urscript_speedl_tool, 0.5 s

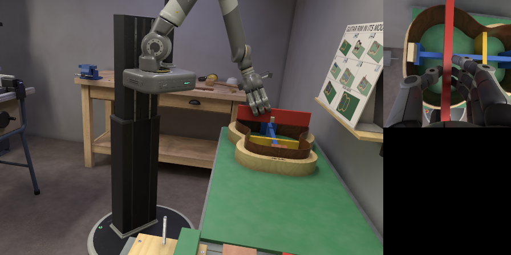R 355 328 1329, 44 88 -15, -17 -8 -98, 12, tips 0 -19 175, 30 17 178, 0 16 178, -30 15 178. Base. Camera 1346, 2 32 95, 100 -7 0

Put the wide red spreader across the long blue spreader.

speedl(in_tool([-0.019, -0.003, 0.037, 0.00, 0.00, 0.00]), a=5)
rq_move(254)
set_thumb([0.000, 0.000, 0.000])
set_index([0.000, 0.000, 0.000])
set_middle([0.000, 0.000, 0.000])
set_ring([0.000, 0.000, 0.000])
set_base([0.000, 0.000, 0.000])
